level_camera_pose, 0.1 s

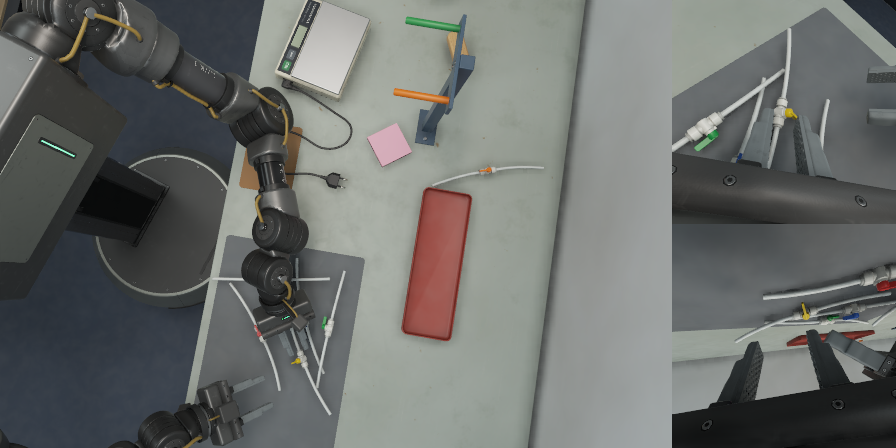R -145 1102 -232, 76 61 25, -33 3 94, 45. L -75 1116 -138, 23 64 -73, -91 -12 -39, 22. Base. Camera 1175, 1 99 10, 100 -1 0
R464776192576561525467503594045 L481779215523564427409488461022 B500500500

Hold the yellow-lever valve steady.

L481780215
